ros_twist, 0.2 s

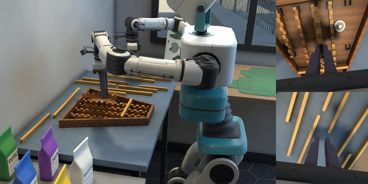R 409 -318 933, 0 0 -100, 20 -98 0, 16. L 474 2 936, -7 0 -100, -4 -100 0, 9. Base. Camera 91 1547 1617, 14 -91 -39, -99 -16 2

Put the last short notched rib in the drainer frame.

right_twist: {linear: {x: 0.026, y: -0.219, z: -0.012}, angular: {x: 0.03, y: 0.00, z: -0.81}}
right_gripper: {position: 0.016}
left_twist: {linear: {x: 0.019, y: -0.229, z: -0.015}, angular: {x: 0.01, y: 0.02, z: -0.02}}
left_gripper: {position: 0.000}
cmd_vel: {linear: {x: 0.000, y: 0.000}, angular: {z: 0.00}}
